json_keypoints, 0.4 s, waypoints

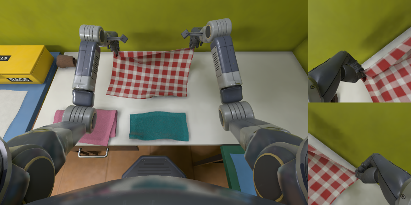R 685 -195 940, 14 1 -99, 99 7 14, 0, tips 16 45 124, 21 53 126, 5 48 125, -12 47 121, -28 49 110. L 684 193 919, 14 -1 -99, -99 7 -14, 0, tips 14 -37 125, 20 -50 126, 3 -52 126, -13 -48 122, -28 -49 109. Base. Head 0 62. Camera 99 0 1439, 47 0 -88, 0 -100 0
{"right": {"points": [667.5, -196.1, 1058.4, 674.7, -195.5, 938.2, 694.4, -194.1, 941.1], "thumb": [15.7, 44.8, 123.9], "index": [21.2, 52.5, 126.3], "middle": [4.5, 48.2, 125.1], "ring": [-12.4, 46.9, 121.2], "little": [-28.0, 48.8, 109.6]}, "left": {"points": [667.3, 194.4, 1038.3, 674.0, 194.0, 918.1, 693.8, 192.6, 920.8], "thumb": [14.0, -36.6, 125.4], "index": [20.0, -50.2, 125.5], "middle": [3.2, -52.3, 126.4], "ring": [-12.6, -47.6, 121.9], "little": [-27.5, -49.2, 109.3]}, "base": [0.0, 0.0, 0.000], "head": [-0.001, 1.083]}

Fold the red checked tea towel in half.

{"right": {"points": [656.0, -195.9, 1080.1, 665.1, -195.3, 960.1, 684.8, -193.9, 963.2], "thumb": [18.0, 69.8, 111.8], "index": [19.0, 34.2, 119.1], "middle": [4.8, 42.1, 121.7], "ring": [-12.4, 47.4, 121.2], "little": [-27.9, 49.2, 109.6]}, "left": {"points": [657.2, 195.1, 1061.6, 665.4, 194.7, 941.4, 685.2, 193.3, 944.5], "thumb": [18.8, -72.5, 108.6], "index": [19.3, -30.5, 116.7], "middle": [4.6, -42.1, 120.9], "ring": [-12.5, -48.2, 121.9], "little": [-27.4, -49.1, 109.3]}, "head": [-0.001, 1.081]}
